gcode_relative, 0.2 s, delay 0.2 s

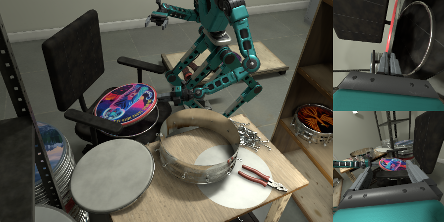R 378 -72 779, 53 84 -7, 85 -53 2, 94. L 471 348 583, 91 -36 -22, -21 8 -98, 8. Camera 852 1585 1628, -24 -71 -66, -95 30 3

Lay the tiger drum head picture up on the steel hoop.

T2 G91 G1 X9.9 Y-11.2 Z38.3 A1.5 B4.9 C0.9 S0.2
